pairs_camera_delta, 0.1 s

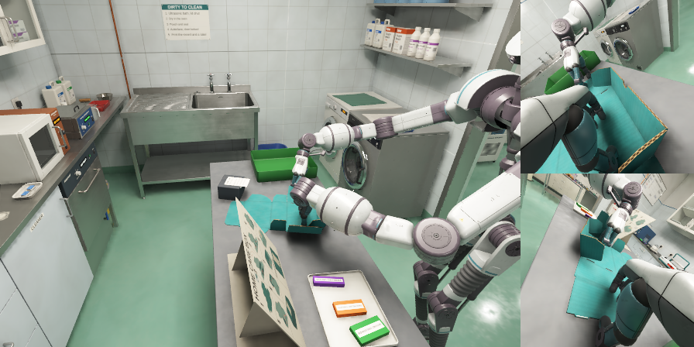R 195 79 1552, -13 91 40, -38 32 -87, 34, tips 22 20 137, 24 95 138, 9 54 93. L 195 204 1316, -1 87 49, -10 49 -87, 39, tips 22 -17 145, 22 -98 146, 8 -54 93. Base. Camera 843, 1 -87 -50

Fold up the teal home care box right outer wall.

R: position x=-1 y=+3 z=-4 rotation rx=-0.5 ry=+0.4 rz=+0.0 grip=-3 thumb thumb_x=+7 thumb_y=+3 thumb_z=-1 index index_x=+0 index_y=+0 index_z=+0 middle middle_x=+0 middle_y=+0 middle_z=+0 | L: position x=+1 y=+15 z=+7 rotation rx=-1.8 ry=+0.0 rz=-0.3 grip=+9 thumb thumb_x=+1 thumb_y=+1 thumb_z=+1 index index_x=-2 index_y=-14 index_z=+2 middle middle_x=+0 middle_y=+0 middle_z=+0 | base forward=+0 left=+0 turn_left=+0.0
